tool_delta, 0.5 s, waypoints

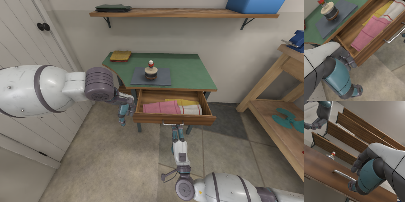R 128 564 308, -1 23 97, 0 -97 23, 27, tips 21 35 153, 30 82 155, 6 82 154. L -125 453 322, -7 97 -24, -25 -25 -94, 56, tips 22 -20 153, 30 -96 155, 6 -96 154. Base. Head 2 46. Camera 1238, 0 72 70, 100 0 0

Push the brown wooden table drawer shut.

R498502511500500500500t500500500i500500500 L500500500500500500504t500502500i500498500m500498500 B500500500
